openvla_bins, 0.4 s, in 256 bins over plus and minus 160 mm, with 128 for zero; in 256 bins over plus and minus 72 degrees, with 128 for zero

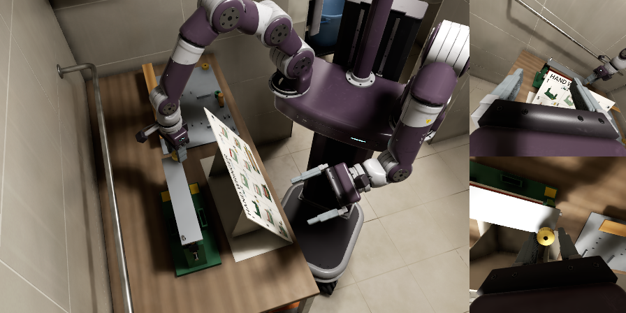R -176 -11 1202, 3 60 80, -67 -58 46, 41. L 168 106 949, -91 38 15, -33 -90 27, 94. Base. Camera 1170, -3 -60 -80

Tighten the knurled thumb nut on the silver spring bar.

128 129 128 126 87 73 112 128 129 128 128 128 128 255 128 128 128
